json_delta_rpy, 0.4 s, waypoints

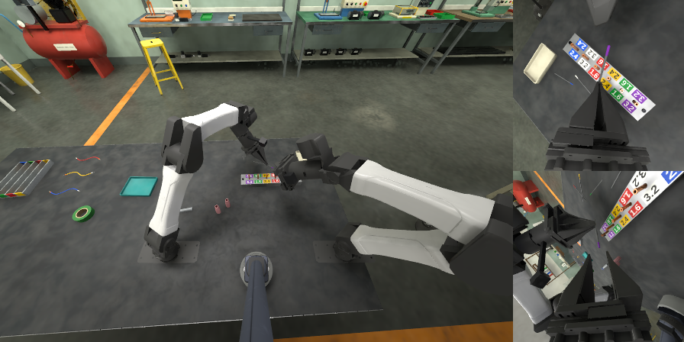R 310 -84 158, 39 66 -64, -47 -46 -75, 26. L 373 -38 106, -26 -53 -81, -55 77 -32, 2. Head 0 52. Camera -85 0 638, 62 0 -79, 0 -100 0

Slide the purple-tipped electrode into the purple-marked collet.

{"right": {"position": {"x": 4.3, "y": 13.5, "z": -28.4}, "rotation": {"roll": 0.1, "pitch": -1.1, "yaw": 0.8}}, "left": {"position": {"x": 0.0, "y": 0.1, "z": 0.0}, "grip": 0.00}, "head": {"pan": 0.0, "tilt": -0.1}}
